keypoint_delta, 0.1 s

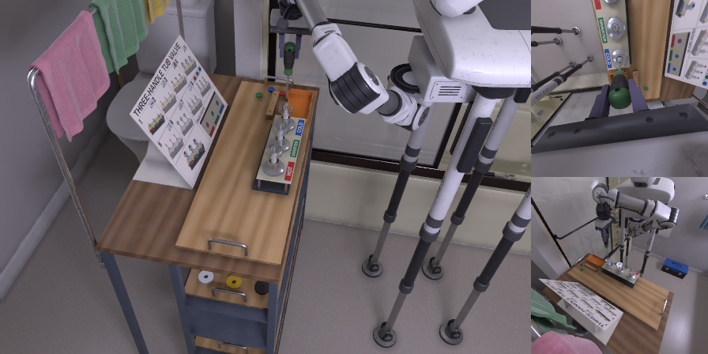R 80 757 1220, 0 100 1, -99 0 10, 31. Camera 1096, 1 72 69, 100 -2 0

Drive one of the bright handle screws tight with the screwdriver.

R500502501496499501505499500
